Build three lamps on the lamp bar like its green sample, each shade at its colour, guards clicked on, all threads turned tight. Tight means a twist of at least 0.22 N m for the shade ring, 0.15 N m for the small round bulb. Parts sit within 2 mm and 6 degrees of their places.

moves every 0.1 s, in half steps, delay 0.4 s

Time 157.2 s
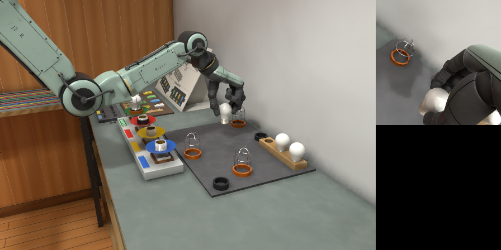C524 R524595504501600500585499553036t519527648i531582650m508583650r486552568e428564445

R417482521500438502500
R417482521500436504500
R417482521500436504500
R417480521500438504500
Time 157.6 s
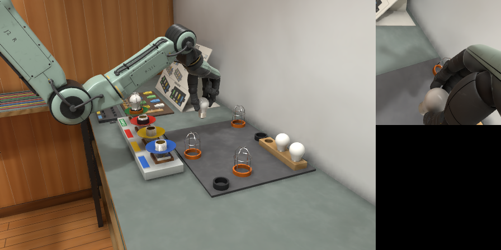C524 R503591508502600500547499588036t519527648i531582650m508583650r486552568e423567443

R417480521500438504500
R417482521500438502500
R415486521500438502500
R415494521500440504500
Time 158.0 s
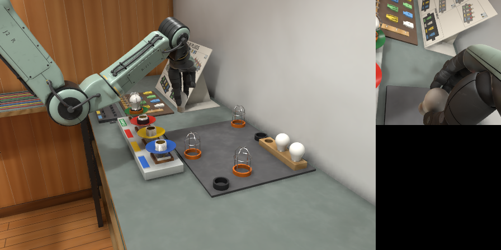C524 R487587512501600500507500600036t519527648i531582650m508583650r486552568e422567444

R419510521500450504500
R427526519500462504500
R451536513500478502500t502511499m500495498
R476538506500490502500
